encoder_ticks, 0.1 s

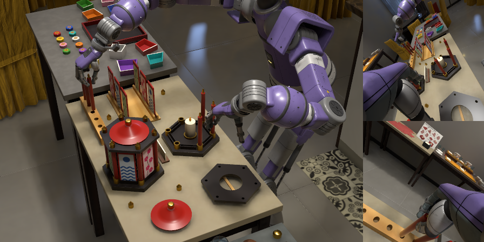R joints 119 31 -108 60 80 -47 37, 713 -208 144, 0 0 -100, 100 1 0, 8, tips 15 33 124, 24 56 125, 6 57 126, -10 40 60. L joints 51 67 2 100 103 -99 -48, 415 364 223, 0 0 -100, -36 93 0, 96, tips 15 12 123, 21 -106 124, 4 -106 125, -13 -107 122. Torso joints 446. Base. Camera 1036 1502 1270, -30 -73 -61, -92 39 -2
3406,2398,821,2726,2960,1512,2467,8,15,33,124,24,56,125,6,57,126,-10,40,60,2623,2810,2072,3180,3225,921,1497,96,15,12,123,21,-106,124,4,-106,125,-13,-107,122,446,0,0,2048

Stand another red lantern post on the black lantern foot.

3442,2383,805,2813,2916,1476,2578,0,16,41,122,23,52,124,6,52,123,-10,41,57,2622,2810,2072,3180,3225,921,1497,96,15,12,123,21,-106,124,4,-106,125,-13,-107,122,446,0,0,2048
